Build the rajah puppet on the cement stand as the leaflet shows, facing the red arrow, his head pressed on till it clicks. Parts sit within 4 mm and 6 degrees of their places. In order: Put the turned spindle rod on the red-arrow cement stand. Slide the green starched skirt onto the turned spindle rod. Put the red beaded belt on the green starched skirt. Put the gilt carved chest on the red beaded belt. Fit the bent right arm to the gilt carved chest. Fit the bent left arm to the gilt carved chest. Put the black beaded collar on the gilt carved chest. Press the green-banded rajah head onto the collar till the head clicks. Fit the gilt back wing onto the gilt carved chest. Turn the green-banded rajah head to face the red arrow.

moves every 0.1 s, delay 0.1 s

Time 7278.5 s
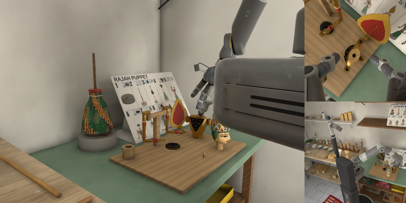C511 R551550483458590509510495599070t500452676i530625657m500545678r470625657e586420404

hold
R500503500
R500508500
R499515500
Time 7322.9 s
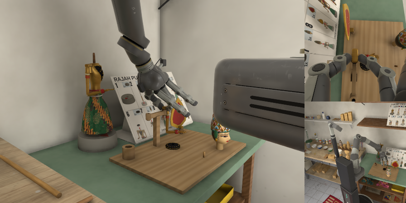C511 R512545469538583540573499431012t500480676i530620661m500515678r470624657e487428362

Rt500510496i500494505m500487494r500493506
Ri500494504m500487495r500492506
Ri500494504r500492506
Ri500494504r500492506
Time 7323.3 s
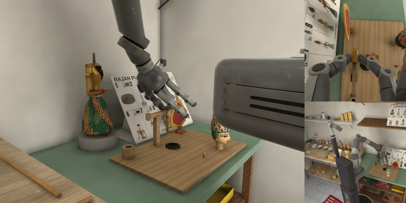C511 R512545469538583540573499431011t500481675i530614666m500515678r470617664e487428362

Ri500493505r500492505
Ri500493504r500492505
R500498500i500496502
R500495500i500500499r500494503
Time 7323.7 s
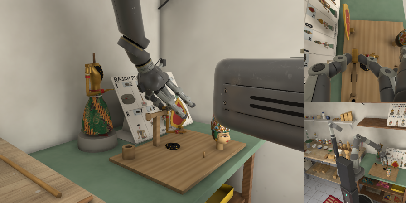C511 R512545469538583540573499431011t500481675i530606672m500515678r470606671e487428362

R500490501i500497501
R501485502i500495503r500495502
R503482505i500493504r500495502
R505479508500499500500
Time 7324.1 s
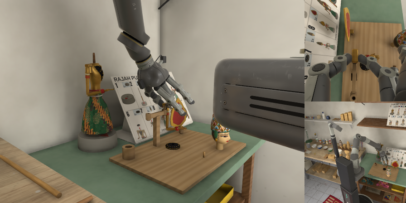C511 R512541469538583540573499431011t500481675i530602673m500515678r470600674e488426361

R504474513500497499500i500498501r500496502
R500467518500496499500
R495462521500495499500
R490460522500493499500
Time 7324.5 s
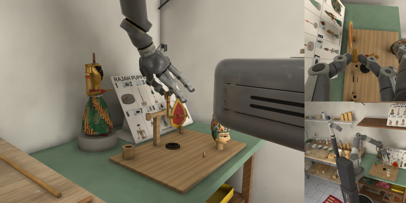C511 R513527476537583542576499435011t500481675i530598675m500515678r470595676e493419362

R484460521501492499500
R479462519501491499500
R473465517500490499500
R467468514500489499500
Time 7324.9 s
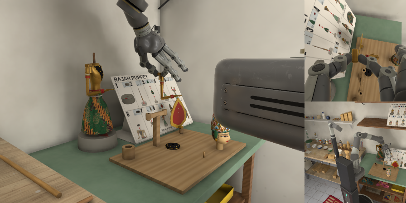C511 R505509485533582547584498446011t500481675i530598675m500515678r470595676e497414363

R462473508501488499500
R459478502501488499500
R459485494501488499500
R460491488501487499500
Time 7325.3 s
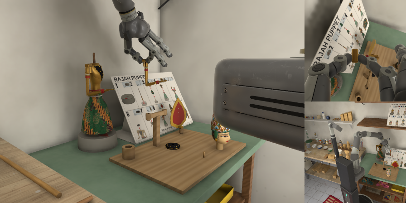C511 R488498488525581552592496461011t500481675i530598675m500515678r470595676e497412361

R463494481501488499500e501490483
R469496476501489499500
R478498479501491500500
R487500486501495500500
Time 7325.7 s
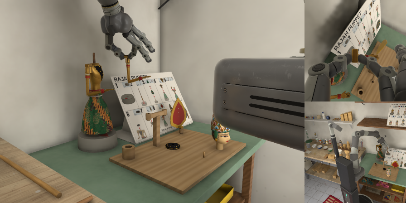C511 R474496481518580557597495477011t500481675i530598675m500515678r470594676e497409355

R495500494500498500500
hold
hold
R500500500
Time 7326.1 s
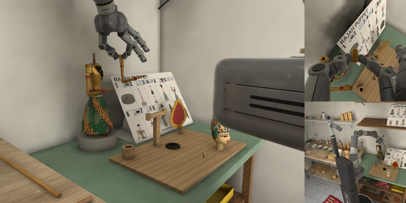C511 R470496477515580558598495482011t500481675i530598675m500515678r470594676e497408352

R498500500
R493500502
R486500505500501500500
R477500508
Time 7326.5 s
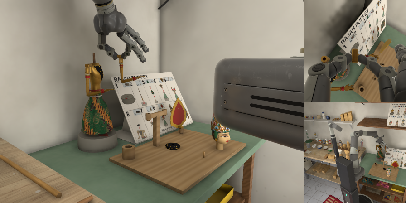C511 R468496478515580558598495481011t500481675i530598675m500515678r470595676e496410353

R471500510500501500500
R469500510500502500500
R470501509
R475503504500501500500
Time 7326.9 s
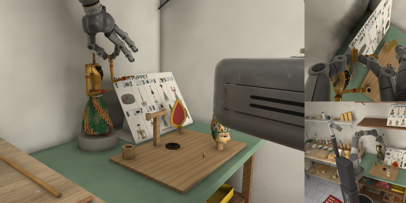C511 R457496482517580557598495479011t500481675i530598675m500515678r470594676e492417358

R482505498
R489506496
R496507496
R500506498
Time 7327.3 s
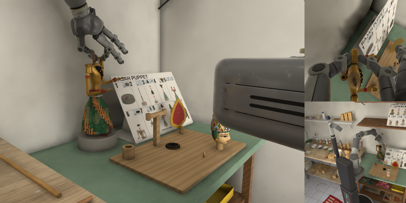C511 R448498482518580557597494478011t500481675i530598675m500515678r470594677e488424360

R501505500
hold
hold
hold
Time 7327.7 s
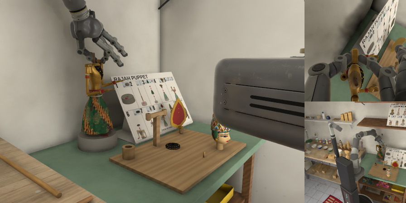C511 R448500482517580557597495478011t500481675i530598675m500515678r470594677e488425360

R501501500500500501500
R501503500499500502500
R501505500498500502500
R502506500498500502500
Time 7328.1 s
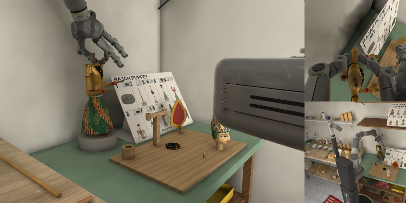C511 R448501481516581557597496478011t500481675i530598675m500515678r470594677e488424360

R501505500
R500503500
hold
hold
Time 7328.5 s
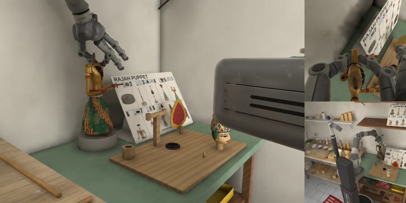C511 R449503482515582555598497478011t500481675i530598675m500515678r470594677e489424361

hold
Rt500505499m500493498
Rt500500499m500499500
Rt500498500m500501500
Rt500497500m500502500
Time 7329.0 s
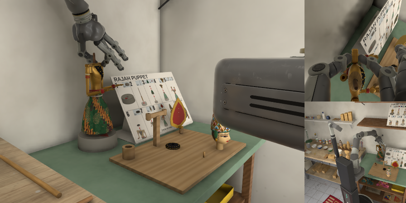C511 R449503482515582555598497478013t500480675i530598675m500516678r470594677e489424361

Rt500496500m500504499
Rt500492500i500508496m500509499r500509496
Ri500516491m500509500r500517491
Rt500495500i500516490r500519489
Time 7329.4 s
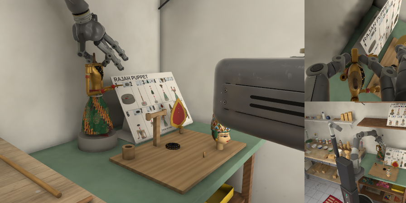C511 R449503482515582555598497478020t500476676i530599675m500520678r470596676e489424361

Ri500511492r500515490
Ri500505496r500513490
R500498498i500506495r500510491
R499494496i500514488r500508494
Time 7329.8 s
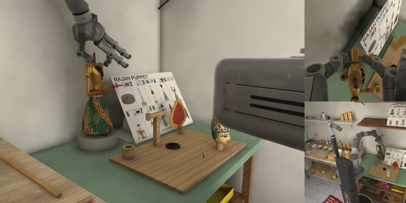C511 R449503482515582555598497478031t500471676i530612667m500526678r470617664e489424361

R498489492i500513489
R497484488
R497483488i500505496
R498486491i500504496
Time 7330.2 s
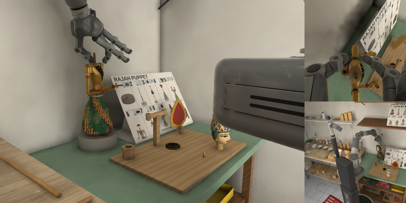C511 R448498477514582555598498478032t500471676i530622659m500526678r470624657e489420357

R499493495i500502498
hold
hold
R501499500
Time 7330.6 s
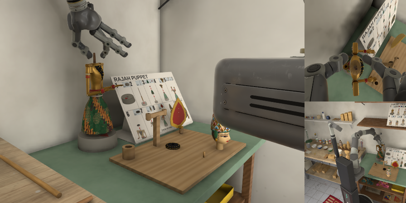C511 R447495475515582555598497478032t500471676i530624657m500526678r470624657e490419356

hold
R500500500t500497502m500503501
Rt500482506m500519505
Rt500459506m500541505
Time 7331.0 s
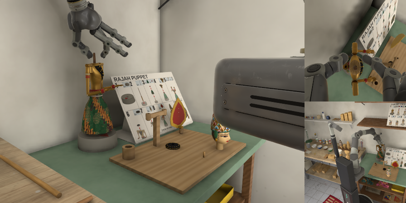C511 R447495475515582555598497478033t500471676i530625657m500527678r470624657e490419356

Rt500444500m500549501
Rt500452495m500545495
Rm500528494
hold
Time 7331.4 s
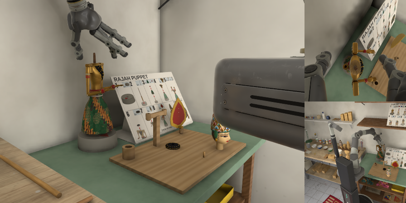C511 R447495476515582555598497478131t500422681i530625657m500576682r470624657e490419356

Rt500493497
Rt500497499
R503498502t500506499m500492500
R507495505500499500500t500511500m500488500
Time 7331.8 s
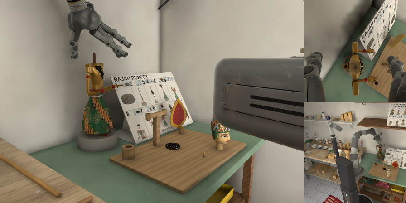C511 R447495476515582555598497478152t500408676i530625657m500590678r470624657e490419356

R515490508499496500500t500511500m500489500
R523486512499494500500t500509499m500490499
R530484513499494500500t500508499m500489499
R534486510498493500500t500507500m500489500
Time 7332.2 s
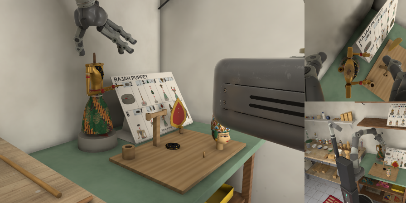C511 R453491479512583555599497483132t500420676i530625657m500576678r470624657e494414357

R536489505498492500500t500507500m500488500
R538493501499493500500t500507500m500487500
R538498497499493499500t500507499m500488500
R537503493499493499500t500508499m500488500
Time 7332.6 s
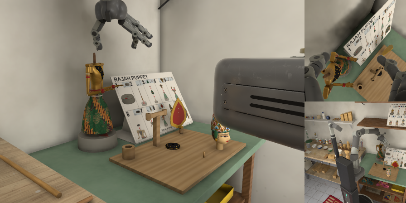C511 R471486481505584554600496496106t500430676i530625657m500559678r470624657e508400356

R537507491499494500500t500508500m500488498
R536511488499494500500t500509500m500488493
R533515486499494499500t500510500m500488488
R530519485499495499500t500510500m500494493
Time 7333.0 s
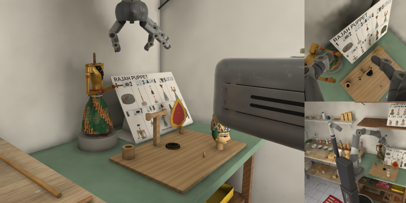C511 R487490476500584554600496507082t500438676i530625657m500544674r470624657e519392354

R528523484499495500500t500510500m500497494
R527526483499495500500t500510499
R525528482500495500500t500512492m500499498
R522530482500495500500t500512487
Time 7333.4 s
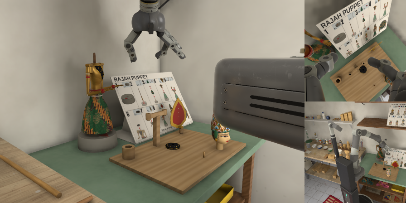C511 R498499470497585553599495514067t500448676i530625657m500538666r470624657e525388353

R519532482499495500500t500504499i500499501m500496499r500499501
R517533482499496500500t500498501i500500499m500500499r500501500
R515533483500496500500t500501496i500500499m500501500
R513534483500496500500t500503498i500499500m500498500r500499501
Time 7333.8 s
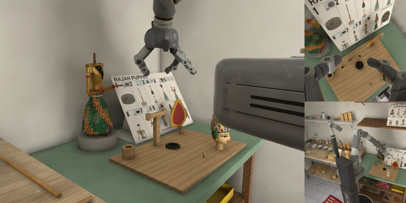C511 R507513462493585553598495521056t500457670i530624658m500536665r470624657e530387356

R512535483500497500500t500501497i500501500m500501501r500499500
R511536483500497500500t500501496i500500501
R509536484500497500500t500501496i500501500m500502500r500502498
R508536484500497500500r500503497e495513521
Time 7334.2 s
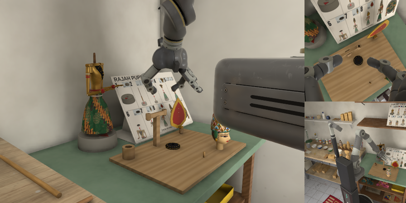C511 R512529454490585552596495527054t500459666i530625657m500537666r470621660e531389363

R506537485500497500500r500503497e492516522
R505538485500497500500r500505496e490518523
R505537485500497500500r500503497e489520523
R504536485500497500500e488522523
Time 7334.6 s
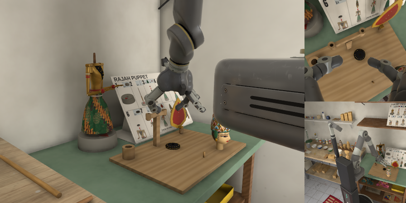C511 R515546447488585552595494531054t500460663i530625657m500538665r470620661e528397373

R503530489500498500500r500505496e489520519
R502521492500498500500r500503497e492515513
R501511495e496508507
R501504498r500505496e499503503
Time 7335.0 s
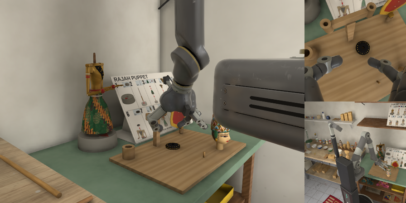C511 R516559442486585552594494535055t500460663i530625657m500538665r470621660e523405381

Rr500503497e500501501
hold
Rr500505496
R500501501r500503497
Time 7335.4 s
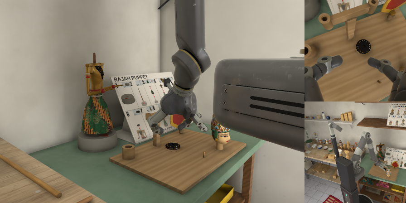C511 R516560442486584552594494535055t500460663i530625657m500538665r470619662e523406382

R501504503
R502508507r500505496
R503512511r500503497
R503515513
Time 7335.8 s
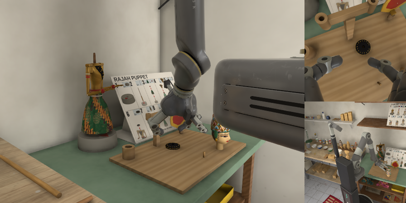C511 R516562443486585552594494535055t500460663i530625657m500538665r470619662e523408384

R503517515r500505496
R504518515r500505496
R504518515r500508493
R504518515r500504496e500517515
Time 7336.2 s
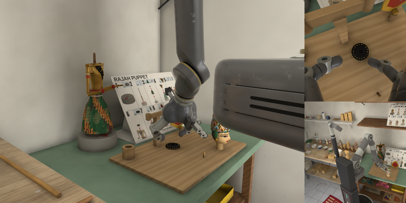C511 R518570450486585552594494535055t500460663i530624657m500538665r470621660e523415391

R504517514e501517514
R503513511e502513511
R502508508e502509507
R502505504e501505504
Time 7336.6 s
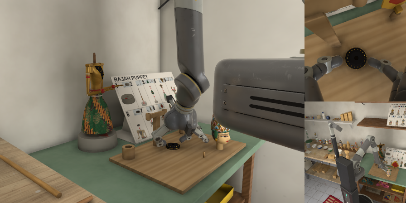C511 R520577456486585552594494535055t500460663i530624657m500538665r470625657e524422397

Re500502502
hold
hold
hold
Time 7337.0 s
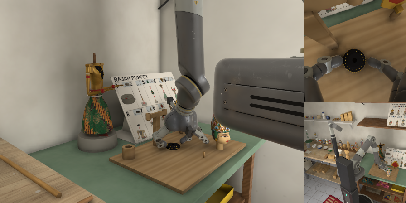C511 R520578457486585552594494535055t500460663i530624657m500538665r470625657e524424398

hold
R500502500
R500503500
R500503500
R500504500499500500500t500502496m500498498
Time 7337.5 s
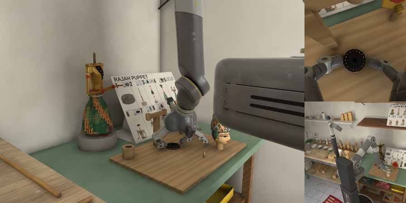C511 R520579457486584552594494535054t500460662i530624657m500538665r470625657e524424399

R500505500t500502500i500499501m500496499r500498502
Rt500503500i500495504m500494499r500493506
Ri500492507m500495499r500493506
Ri500492507r500492506
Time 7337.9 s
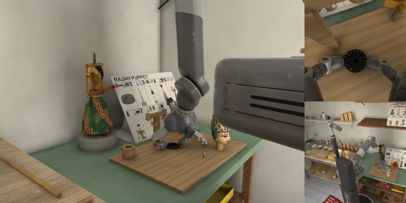C511 R520579457485585551594495535048t500463661i530621660m500534664r470622659e525424399

Rt500502500i500492506m500498499r500492506
Rm500499499
R500503499t500501499i500495503m500499498r500492506
Rt500501499i500494504
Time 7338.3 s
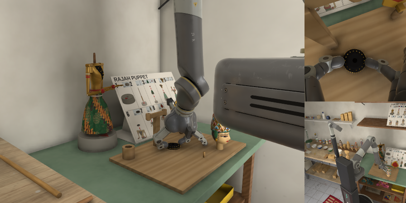C511 R520579457487585551594494535043t500464660i530612667m500531663r470620660e524425399

Rt500501499i500493504
Rt500505497i500494504m500495497
R500503500i500495503
R500504500i500496502
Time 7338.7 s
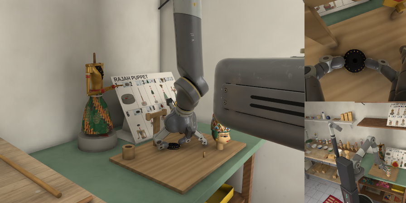C511 R520579457487585551593493535042t500465659i530605671m500531661r470620661e523425399

Rt500504498i500498501
Ri500498501m500495498
Ri500498501
hold
R500504499
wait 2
R500500499500500501500
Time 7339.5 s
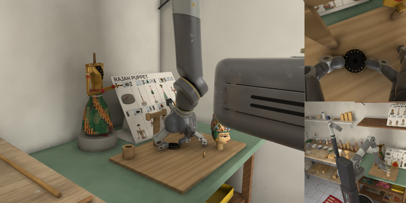C511 R520580457488585551593493535043t500466658i530601674m500532660r470620661e522425398

R499499499500500502500
R498493497r500492506
R499484496499499502500
R497471494t500503499r500492505
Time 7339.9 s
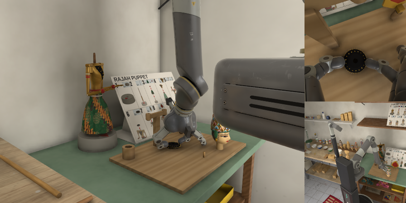C511 R519577456487585551593493535043t500466658i530601674m500532661r470613666e524421397

R495461492500499501500r500492505
R493455490r500492505
R492452489500498500500r500493504
R490451489r500494503
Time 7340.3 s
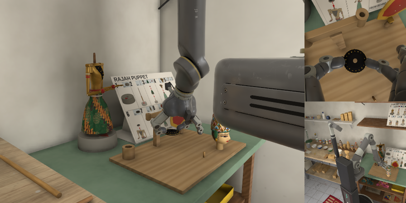C511 R517562453485584551593494536043t500466658i530601674m500532661r470606671e527409388

R489450490499498500500
R487451490499498500500
R486451491500498500500
R485451491500498500500
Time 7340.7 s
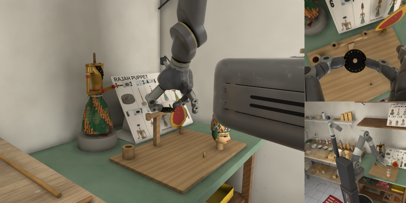C511 R512537448483584551592494539042t500466658i530601674m500532661r470600673e536389366

R482452492499498500500
R480453494499498500500t500504499m500493498
R478454495500497499500
R476456496500497499500e511490471
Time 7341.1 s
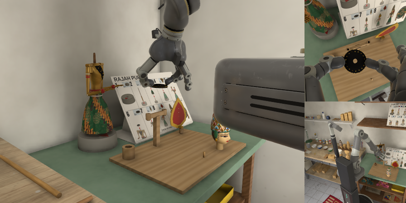C511 R504516444481585550590495542042t500466658i530601674m500531660r470600674e541381349

R474458497500497500500e512492479
R472461501500497500500e509495485
R468463502500497500500
R465467505499497500500
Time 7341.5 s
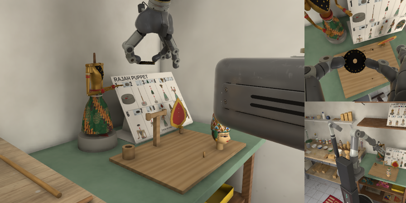C511 R492498444479584549588494547042t500466659i530601674m500531661r470600674e546379341

R462471509499496500500t500503499i500501499m500496498r500502499
R459479516500495500500i500504498r500505498
R458486521500495500500i500506496r500507497
R460494527500495500500i500507496r500506496
